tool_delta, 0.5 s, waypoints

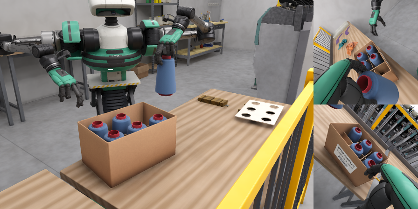R -349 368 967, -2 100 0, 87 1 -49, 84, tips 15 -3 124, 24 96 126, 6 96 126, -10 40 66, -21 39 59. L 42 230 1106, 0 100 0, 70 0 71, 67, tips 15 -5 124, 24 -88 126, 6 -88 125, -10 -43 55, -22 -42 51. Base. Camera 597, 0 37 93, 100 0 0

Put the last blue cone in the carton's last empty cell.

R499499500500500500499t500501500i500500500m500500500r500500500l500500500 L500498499500500500485t502473498i498513500m500513498r500501500l501501500 B495518459
